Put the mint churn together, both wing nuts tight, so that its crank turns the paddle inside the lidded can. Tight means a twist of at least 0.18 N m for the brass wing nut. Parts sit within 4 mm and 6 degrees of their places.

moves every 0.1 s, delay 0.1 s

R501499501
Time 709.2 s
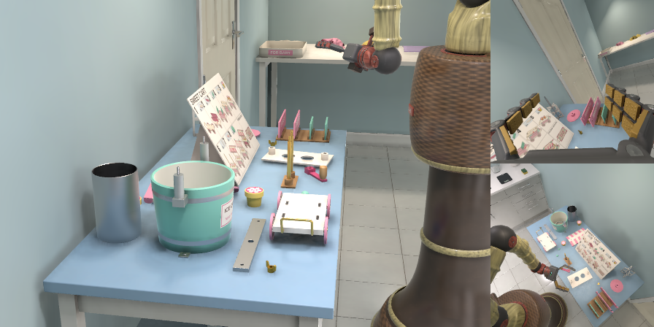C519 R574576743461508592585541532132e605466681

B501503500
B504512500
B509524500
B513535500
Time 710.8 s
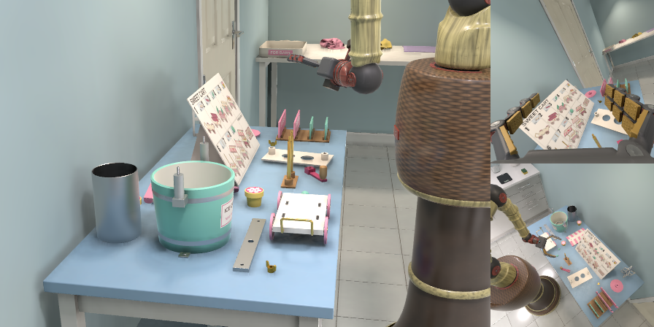C519 R547576680462507592585541532132e578466620

hold
hold
hold
hold
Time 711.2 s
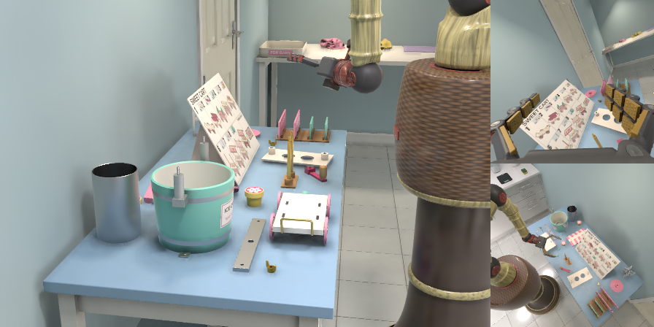C519 R547576680462508592585541532132e577466618

hold
hold
hold
R500499501
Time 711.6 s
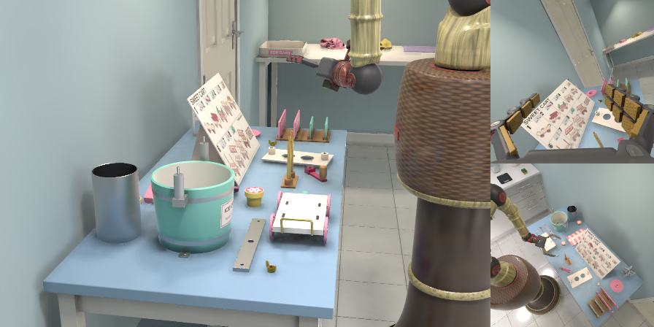C519 R546576679461507592585541532132e577466617

R490501493499497500500
R477503483499493499500
R466505474498489497500
R460506469496486495500
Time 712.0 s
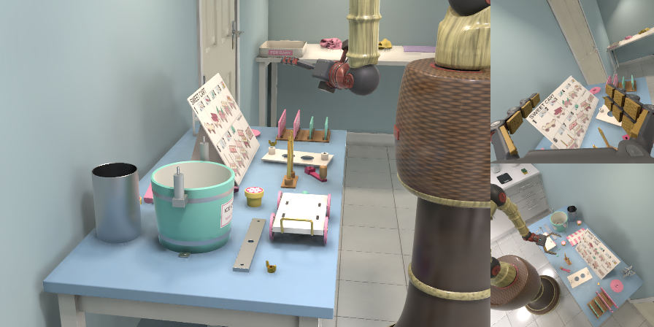C519 R540577675456509589584540537132e577466616

R459506469495484493500
R460505470494483491500
R460505470494483490500
R459505469494484490500
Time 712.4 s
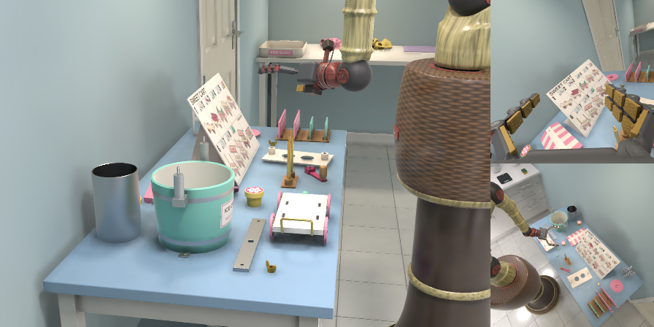C519 R522580661439520577578535552132e578464615

R458506468495484489500
R457506467496483489500
R457506467496483488500
R458507467496484488500
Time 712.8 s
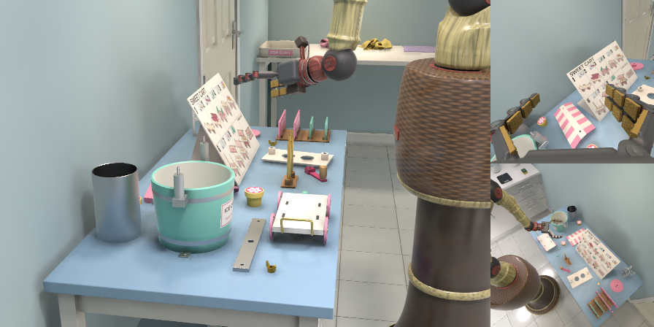C519 R504584648428534561569527567132e579459618

R457506467496485488500
R457506467497485488500
R456505467498485488500
R457506467498485488500
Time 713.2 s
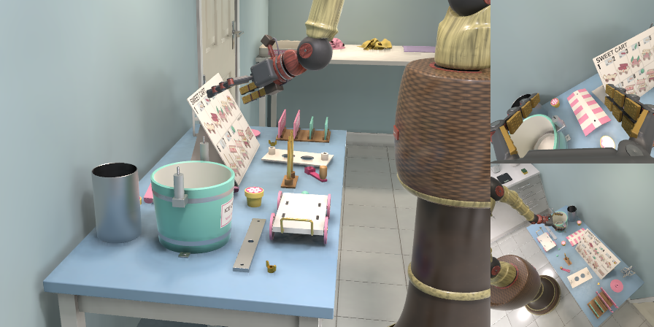C519 R486587634425549544558519579132e576456620

R457506466498485488500
R458506467499485487500
R458506467500486487500
R457505467500486488500
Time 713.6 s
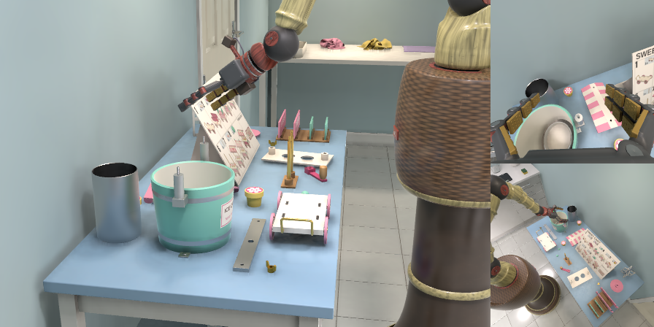C519 R468591620427562529544511589132e571457621

R457506467500487488500
R458507468501487488500
R460509470501488489500
R461510472501490491500
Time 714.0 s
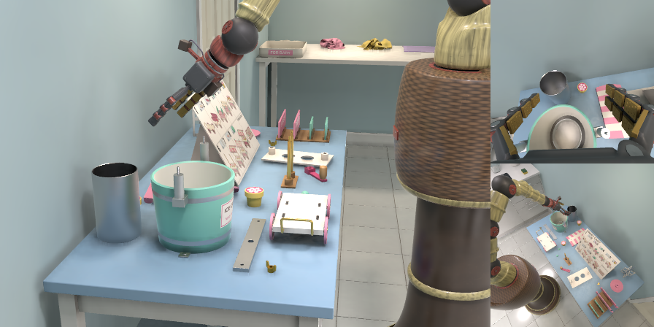C519 R449594606435574518529503596132e562463619

R465513477500493494500
R471517483500495497500
R480518492500497499500
R489514498
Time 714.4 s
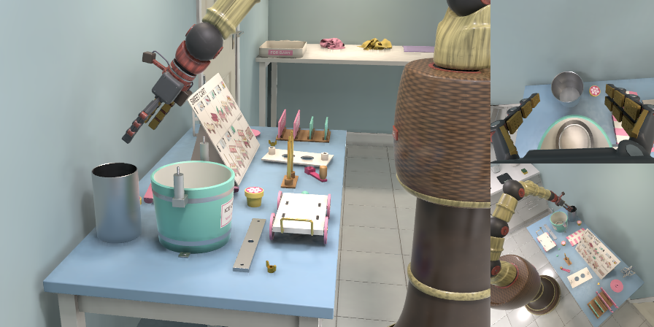C519 R435601597440579513520499598132e552474616

R496508502
hold
R502498502499500500500
R502498501
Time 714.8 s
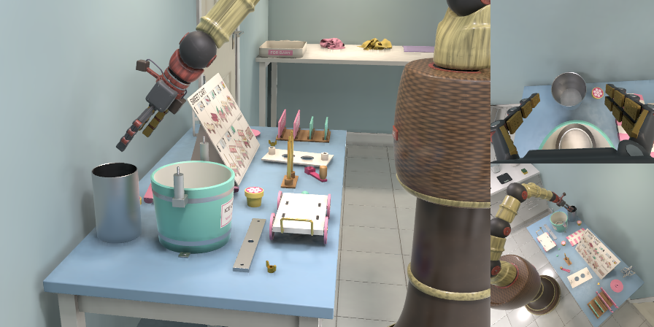C519 R432605597440579512520500598132e550480616

hold
hold
hold
hold
R503498502
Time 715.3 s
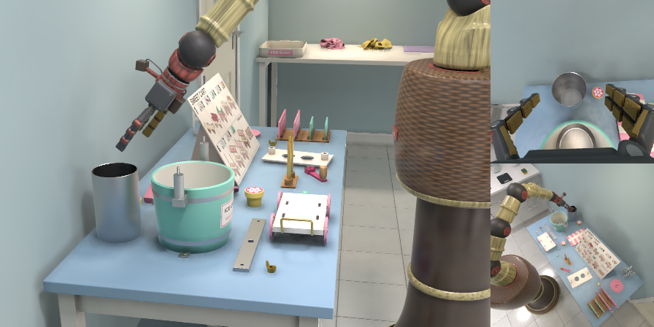C519 R432605597440579512520500598132e550480616

R504497502
R504496502
hold
hold
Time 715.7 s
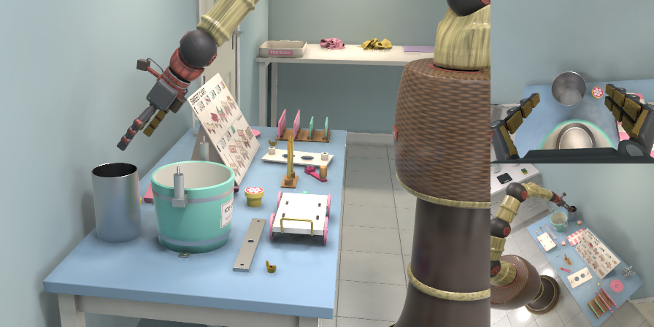C519 R433604597440579512520500598132e550479616

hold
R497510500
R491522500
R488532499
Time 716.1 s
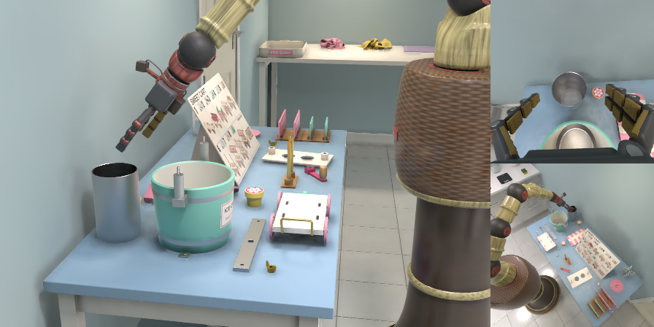C519 R432607597440579512520500598132e549481616

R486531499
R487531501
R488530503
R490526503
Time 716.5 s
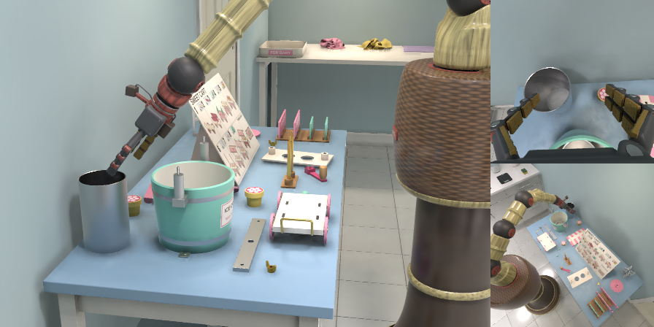C519 R425621596441579512520500598132e545496615

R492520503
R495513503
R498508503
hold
